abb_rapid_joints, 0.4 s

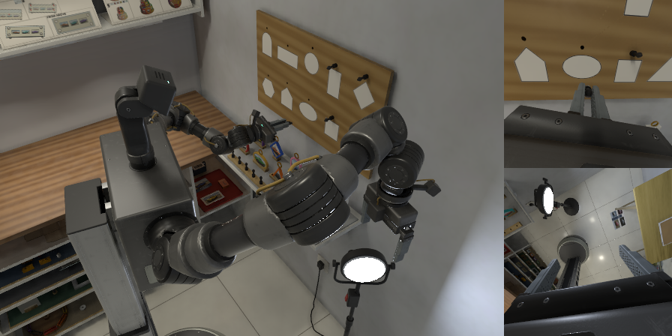R joints -32 147 42 90 -84 45 128, 501 -382 519, 0 0 -100, 0 -100 0, 110. L joints 46 59 -78 116 53 -47 33, 635 391 325, 99 13 -3, 12 -97 -19, 13. Torso joints 885. Base. Camera 30 -828 1209, 27 72 -63, 93 -37 -3
T_ROB_R: MoveAbsJ [-31.6,146.7,41.8,89.7,-83.9,45.5,128.2], vmax, fine, tool0;
T_ROB_R: g_MoveTo 110.0;
T_ROB_L: MoveAbsJ [45.7,59.4,-78.0,116.0,52.9,-47.2,32.7], vmax, fine, tool0;
T_ROB_L: g_MoveTo 12.6;
Set_torso [885.0];
Set_base [0.0,0.0,0.0];

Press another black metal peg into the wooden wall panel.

T_ROB_R: MoveAbsJ [-31.6,146.7,41.8,89.6,-83.9,45.5,128.1], vmax, fine, tool0;
T_ROB_L: MoveAbsJ [47.2,53.1,-74.8,101.2,58.9,-30.6,31.2], vmax, fine, tool0;
T_ROB_L: g_MoveTo 0.0;
Set_base [0.2,0.0,0.0];
